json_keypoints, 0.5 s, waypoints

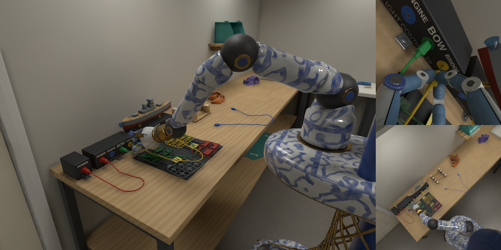R 703 227 47, 85 -4 -52, 22 -88 43, 5, tips 0 -14 146, 4 2 145, -11 7 146. Base. Camera 49 826 514, 51 -76 -41, -83 -55 0
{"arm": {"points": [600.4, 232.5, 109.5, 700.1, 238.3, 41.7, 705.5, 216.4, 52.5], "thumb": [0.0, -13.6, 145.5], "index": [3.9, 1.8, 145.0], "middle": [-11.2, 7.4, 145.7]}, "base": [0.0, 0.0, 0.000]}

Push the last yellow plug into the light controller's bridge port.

{"arm": {"points": [610.6, 229.3, 104.7, 710.8, 232.9, 38.1, 715.2, 215.4, 46.7], "thumb": [-1.0, -4.0, 140.8], "index": [1.4, 0.1, 143.5], "middle": [-2.5, -2.5, 139.1]}}
